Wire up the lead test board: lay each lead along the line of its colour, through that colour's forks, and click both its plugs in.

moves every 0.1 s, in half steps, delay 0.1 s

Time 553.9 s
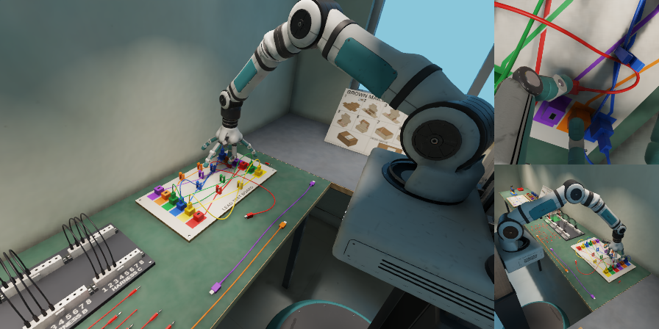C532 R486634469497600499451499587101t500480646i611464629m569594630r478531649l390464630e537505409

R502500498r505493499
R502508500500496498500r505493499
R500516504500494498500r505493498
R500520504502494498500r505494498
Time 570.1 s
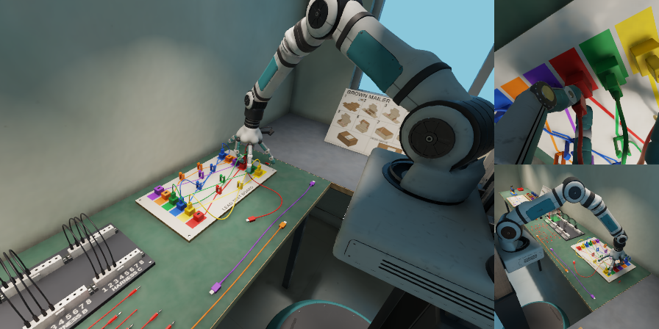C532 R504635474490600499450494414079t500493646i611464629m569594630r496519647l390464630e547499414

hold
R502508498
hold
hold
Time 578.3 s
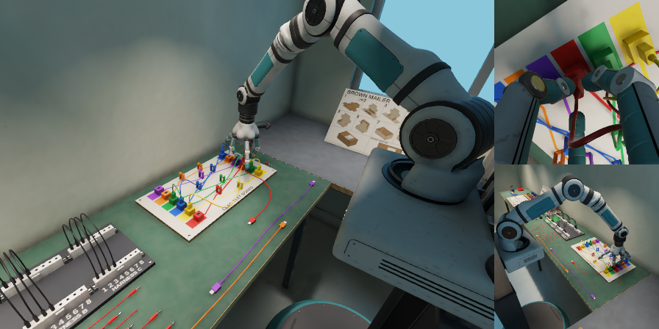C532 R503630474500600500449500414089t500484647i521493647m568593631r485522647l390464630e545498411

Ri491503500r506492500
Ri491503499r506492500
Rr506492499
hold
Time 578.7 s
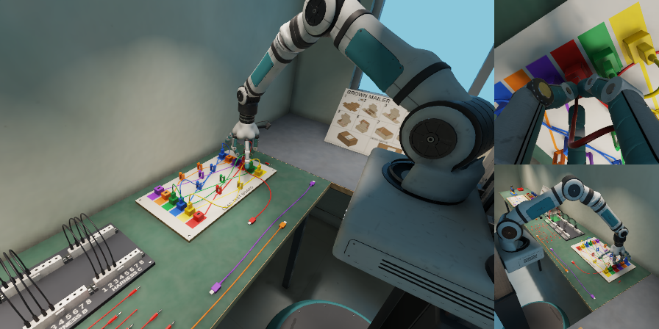C532 R503630474500600500449500414078t500490647i513496648m568593631r491513647l390464630e545498411

Rr503496499
hold
hold
hold
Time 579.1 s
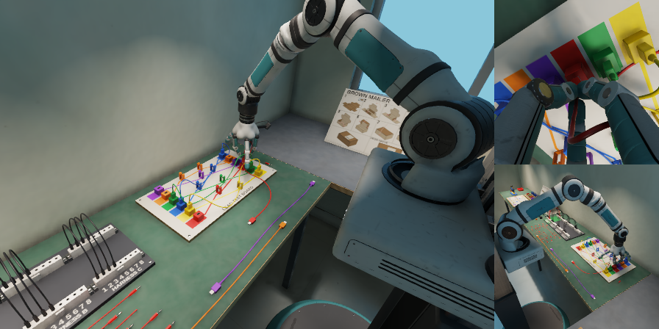C532 R503630474499600500449500414073t500490647i511497648m568593631r495507647l390464630e545498411

R502500498r501498500
R502502498
R502506498r501497499
R502510498
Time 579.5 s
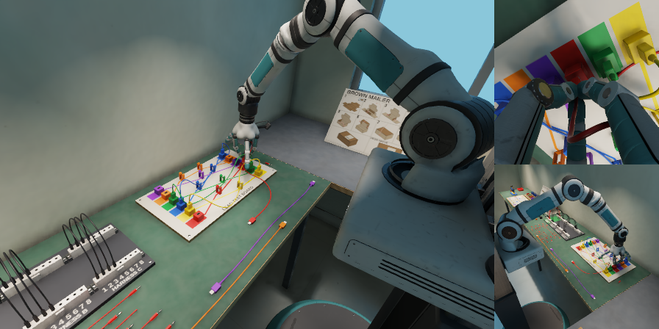C532 R503630473499600500449500414073t500489647i510497648m568593631r496506647l390464630e545498411

R504514496500500498500t500501500i496501498
R504516496i494501497r499500500
R504520496t500503499i492502496r499502501
R504522496t500504498i491502495r498504502
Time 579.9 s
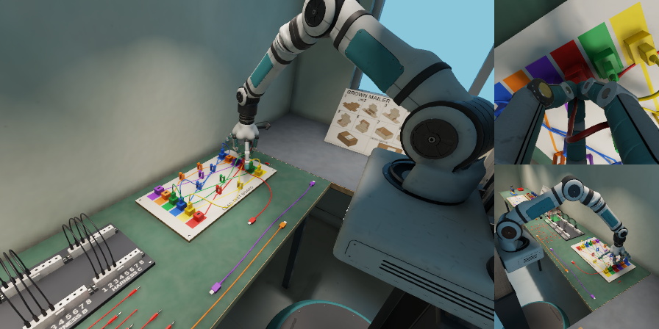C532 R503631473500600500450500414072t500489647i510497647m568593631r496505645l390464630e544499411

R505524494t500505497i489502494r497505503
R506520497t500505497i488501494r496505504
R506520497
Rt500499501i498498499r499501503
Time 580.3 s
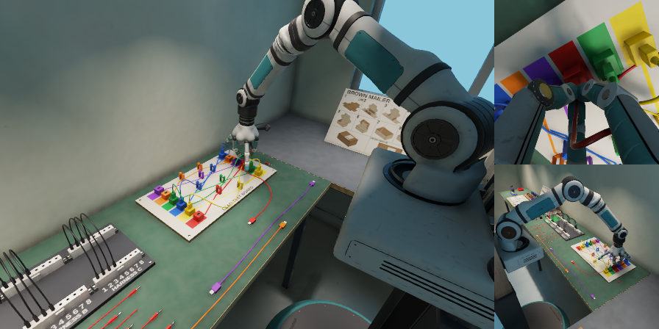C532 R503632473500600500450500414072t500491646i509498647m568593631r495506645l390464630e544499412

Ri497497499r501499502
Rt500498501i496497499r502498501
R506520499i494498498r501499502
R504510498t500501499i492499496r499501503
R504500500t500502498i490500495r498503503
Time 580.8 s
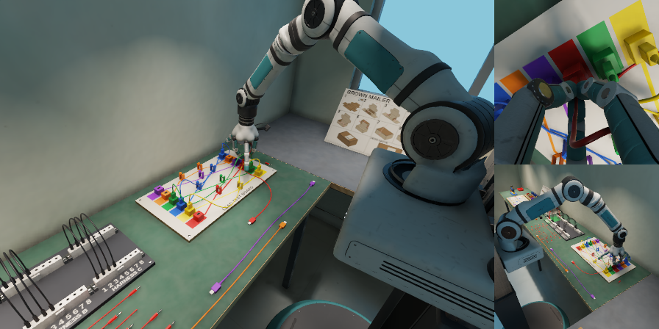C532 R502632473500600501450500414072t500488648i510496648m568593631r497504646l390464630e544499412

R504500500
Rt500504499i496503497r498504500
R502502500t500504499i495505496r496507501
Rt500504499i494505496r495508501
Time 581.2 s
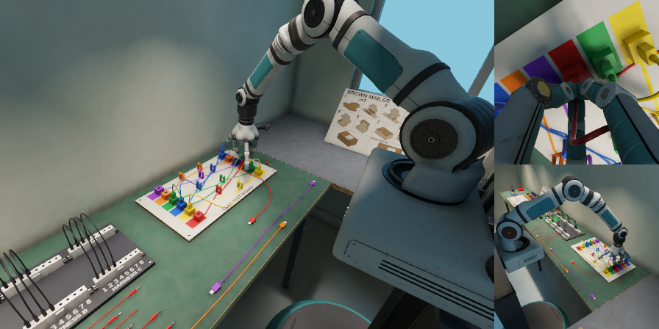C532 R503632473500600500450500414073t500489646i509496647m568593631r496506647l390464630e544499411

Rt500494500i509498500r494508501
Rt500487498i509496501r494508500
Rt500487498i509494501r494508500
Rt500484499i509495500r494508499
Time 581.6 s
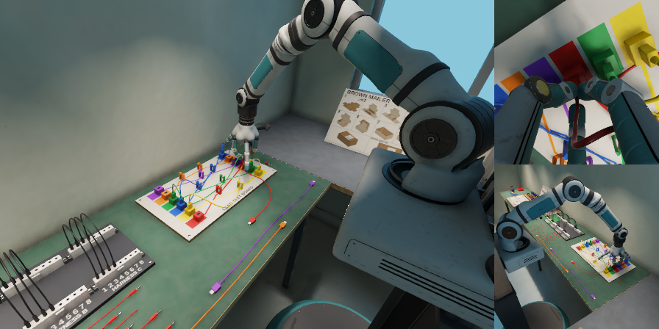C532 R503632473500600500450500414081t500486646i514497647m568593631r490514647l390464630e544499412

Rt500489501i509496500r494507500
Rt500494502i509498500
hold
Rt500501501i503499500
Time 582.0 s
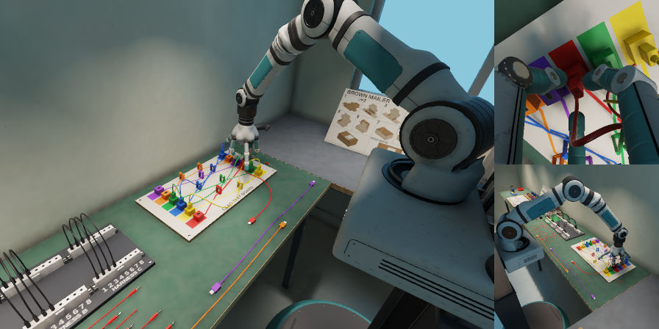C532 R503632473500600500450500414098t500471646i524492647m568593631r484522646l390464630e544499411

hold
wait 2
R502492498
R502484498
R502472498
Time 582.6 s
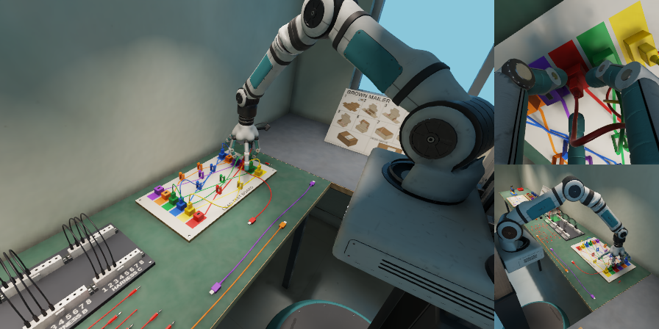C532 R503632473500600500449500414098t500472647i527491647m568593631r483523647l390464630e544499411

R502458498
R500440500
R500426498
R500418498
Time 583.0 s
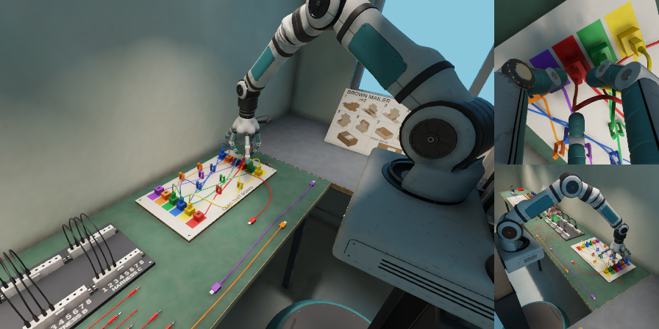C532 R503623473500600500449500414098t500472647i527491647m568593631r483523647l390464630e546493409

R502424498
R502454498
hold
R500498500
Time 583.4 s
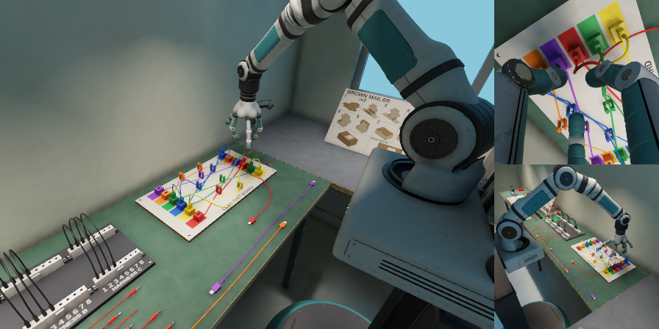C532 R503608473500600500449500414098t500472647i527491647m568593631r483523647l390464630e549485404

hold
Rt500508500i505499499m496495505r497505499
Ri508497501m495493507r495508502
Ri512496503m493491508r493510503
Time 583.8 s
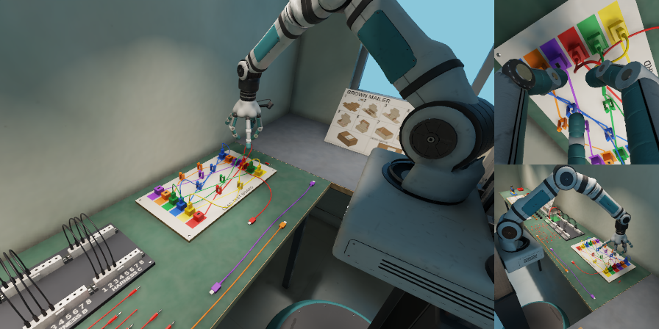C532 R503608473500600500449500414098t500473647i527491647m567593631r483524646l390464630e549485404

Ri512496503m493490507r493510503
Ri512496502m493490507r492510502
Ri512496502m493490506r492510501
Ri512496501m493490505r492510501
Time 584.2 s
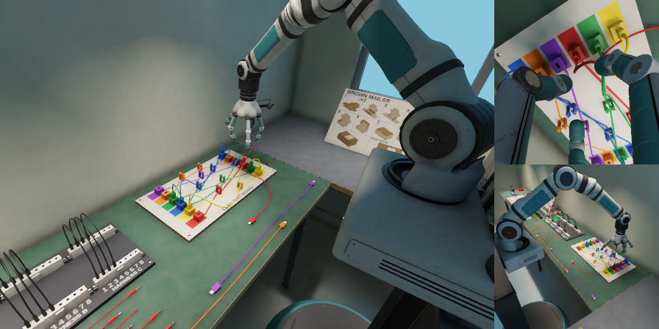C532 R503608473500600500449500414094t500479647i541486650m559581641r475535650l390464630e549485404

Ri512496501m493490505r492511500
Ri513496500m492490504r492511500
Ri513496499m492490504r492511499
Ri513496499m492489503r492511499
